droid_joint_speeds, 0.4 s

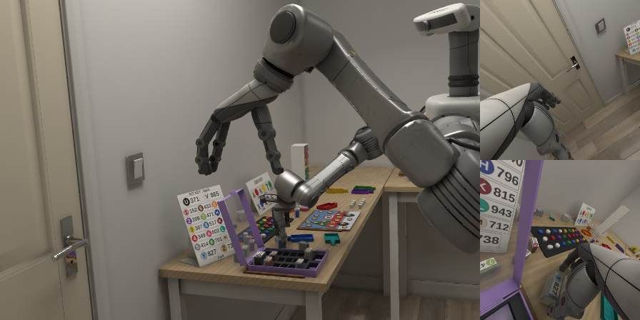R joints 54 61 -80 107 38 -89 128, 633 -375 46, 0 0 -100, 48 -88 0, 44, tips 12 9 134, 16 93 135, 7 47 80, -11 43 71. L joints -17 85 62 130 96 -96 32, 394 514 455, 0 0 -100, -100 0 0, 104, tips 9 10 133, 25 -112 135, 7 -113 135, -11 -113 131. Torso joints 749. Base. Camera 56 1353 609, 37 -91 -16, -93 -37 -6

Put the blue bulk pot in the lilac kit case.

[-0.01, -0.01, 0.00, -0.02, -0.02, 0.02, 0.00, 0.60, 0.001, 0.008, 0.000, 0.000, -0.010, 0.000, 0.000, 0.000, 0.000, 0.000, 0.000, 0.000, 0.00, 0.00, 0.00, 0.00, 0.00, 0.00, 0.00, 0.00, 0.000, 0.000, 0.000, 0.000, 0.000, 0.000, 0.000, 0.000, 0.000, 0.000, 0.000, 0.000, 0.000, 0.000, 0.000, 0.000]
